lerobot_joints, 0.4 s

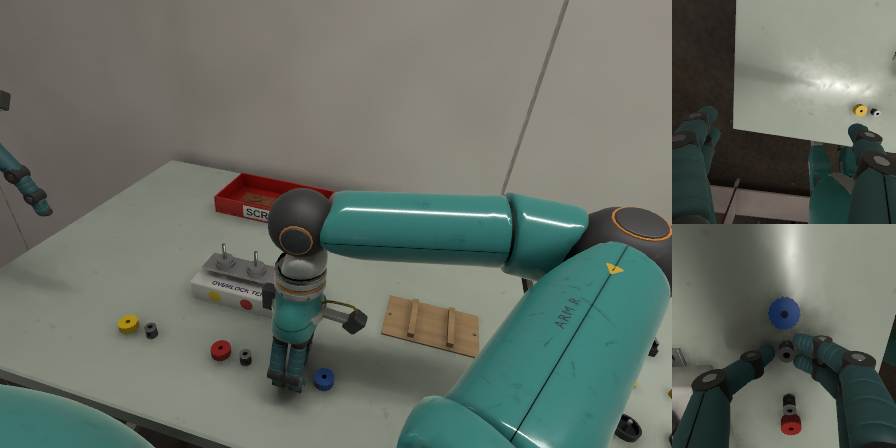R joints 118 70 -76 135 99 -84 -81, 369 -129 19, 0 1 -100, -99 12 1, 17, tips 0 -18 146, 12 17 146, -12 17 146. L joints 151 98 -95 113 -64 101 -44, 430 318 181, 0 0 -100, 0 -100 0, 126, tips 0 75 145, 12 -74 147, -12 -74 147. Torso joints 339. Base. Camera 27 -204 482, 83 9 -55, 15 -99 6
{"right_j1.pos": 118.4, "right_j2.pos": 69.6, "right_j3.pos": -76.0, "right_j4.pos": 134.9, "right_j5.pos": 98.9, "right_j6.pos": -84.2, "right_j7.pos": -81.2, "right_grip.pos": 14, "right_thumb_x.pos": 0.0, "right_thumb_y.pos": -17.8, "right_thumb_z.pos": 145.8, "right_index_x.pos": 11.5, "right_index_y.pos": 16.8, "right_index_z.pos": 146.1, "right_middle_x.pos": -11.5, "right_middle_y.pos": 16.7, "right_middle_z.pos": 146.0, "left_j1.pos": 150.6, "left_j2.pos": 97.7, "left_j3.pos": -95.5, "left_j4.pos": 112.6, "left_j5.pos": -63.7, "left_j6.pos": 100.8, "left_j7.pos": -43.6, "left_grip.pos": 100, "left_thumb_x.pos": 0.0, "left_thumb_y.pos": 75.1, "left_thumb_z.pos": 145.4, "left_index_x.pos": 11.5, "left_index_y.pos": -74.0, "left_index_z.pos": 146.5, "left_middle_x.pos": -11.5, "left_middle_y.pos": -74.0, "left_middle_z.pos": 146.5, "t1.pos": 338.7, "forward.pos": 0.0, "left.pos": 0.0, "turn_left.pos": 0.0}

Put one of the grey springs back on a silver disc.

{"right_j1.pos": 118.4, "right_j2.pos": 69.6, "right_j3.pos": -76.0, "right_j4.pos": 134.9, "right_j5.pos": 98.9, "right_j6.pos": -84.2, "right_j7.pos": -81.2, "right_grip.pos": 6, "right_thumb_x.pos": 0.0, "right_thumb_y.pos": -12.2, "right_thumb_z.pos": 145.9, "right_index_x.pos": 11.5, "right_index_y.pos": 13.2, "right_index_z.pos": 147.2, "right_middle_x.pos": -11.5, "right_middle_y.pos": 12.1, "right_middle_z.pos": 146.6, "left_j1.pos": 150.6, "left_j2.pos": 97.7, "left_j3.pos": -95.5, "left_j4.pos": 112.6, "left_j5.pos": -63.7, "left_j6.pos": 100.8, "left_j7.pos": -43.6, "left_grip.pos": 100, "left_thumb_x.pos": 0.0, "left_thumb_y.pos": 75.1, "left_thumb_z.pos": 145.4, "left_index_x.pos": 11.5, "left_index_y.pos": -74.0, "left_index_z.pos": 146.5, "left_middle_x.pos": -11.5, "left_middle_y.pos": -74.0, "left_middle_z.pos": 146.5, "t1.pos": 338.8, "forward.pos": 0.0, "left.pos": 0.1, "turn_left.pos": 0.0}
